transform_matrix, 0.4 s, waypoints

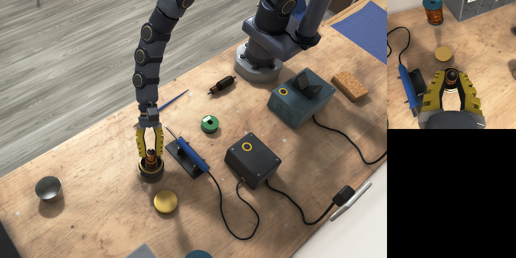R 521 99 104, 39 62 -68, 84 -55 -1, 17. Camera 767 458 852, -41 -38 -83, -76 65 8
matrix: 0.382 0.837 0.392 0.521 0.568 -0.547 0.615 0.099 0.729 -0.013 -0.684 0.104; gripper: 0.017

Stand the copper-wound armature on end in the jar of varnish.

matrix: 0.382 0.837 0.393 0.521 0.567 -0.547 0.616 0.099 0.730 -0.012 -0.683 0.104; gripper: 0.053
